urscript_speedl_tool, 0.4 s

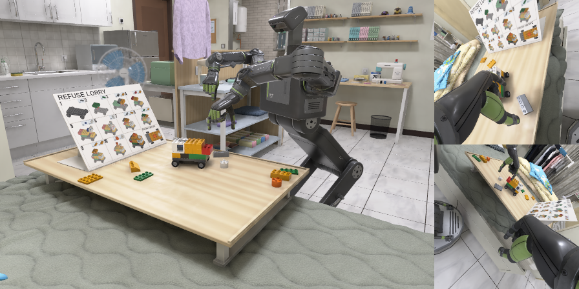R -18 247 1651, 0 100 0, -21 -1 -98, 11, tips 15 28 125, 15 65 126, 6 43 74, -10 41 66, -21 39 59. L 16 295 1208, 0 100 -1, 99 0 17, 55, tips 15 1 125, 15 -94 125, 6 -43 75, -10 -40 66, -22 -39 60. Base. Camera 529, 0 29 96, 100 0 0

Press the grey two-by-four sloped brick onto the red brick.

speedl(in_tool([0.000, 0.000, 0.000, 0.00, 0.00, 0.00]), a=5) # right
rq_move(226) # right
set_thumb([0.000, 0.000, 0.000]) # right
set_index([0.000, 0.000, 0.000]) # right
set_middle([0.000, 0.000, 0.000]) # right
set_ring([0.000, 0.000, 0.000]) # right
set_little([0.000, 0.000, 0.000]) # right
speedl(in_tool([-0.003, 0.001, 0.024, 0.00, 0.00, 0.00]), a=5) # left
rq_move(110) # left
set_thumb([0.000, 0.000, 0.000]) # left
set_index([0.000, 0.000, 0.000]) # left
set_middle([0.000, 0.000, 0.000]) # left
set_ring([0.000, 0.000, 0.000]) # left
set_little([0.000, 0.000, 0.000]) # left
set_base([0.000, 0.000, -0.013])
